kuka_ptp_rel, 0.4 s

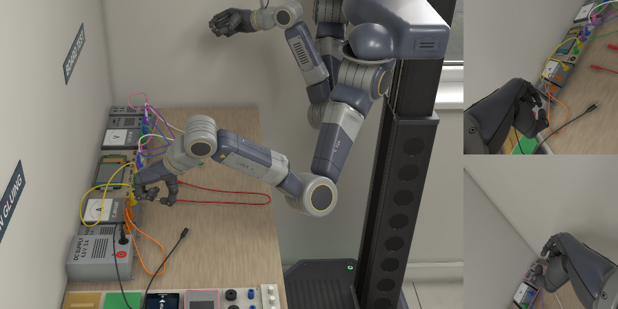R joints -79 40 51 141 -66 -78 71, 435 -195 332, 89 19 -42, 21 -98 0, 10, tips 18 29 107, 18 65 108, 7 43 74, -10 40 66, -21 39 59. L joints 50 49 -33 82 47 -89 -33, 559 370 144, 4 8 -100, -90 44 0, 6, tips 18 -32 106, 18 -63 108, 7 -44 74, -10 -40 66, -21 -39 60. Torso joints 614. Base. Camera 432 1468 999, -3 -83 -55, -100 3 1

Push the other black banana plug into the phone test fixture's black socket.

L: PTP_REL {A1 -0.57, A2 1.58, A3 6.75, A4 -13.36, A5 11.49, A6 -6.48, A7 2.52}
L: GRIP(5.9)
